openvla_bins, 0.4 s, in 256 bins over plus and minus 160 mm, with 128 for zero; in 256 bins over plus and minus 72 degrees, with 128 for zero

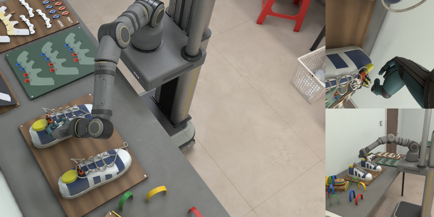R -374 46 1294, -55 -47 69, -78 59 -21, 6, tips 15 26 90, 15 53 92, 5 36 62. Base. Camera 2103, 9 -55 -83

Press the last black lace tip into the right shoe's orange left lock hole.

175 99 119 71 149 121 81 126 117 129 127 139 128 128 128 128 128 128 128
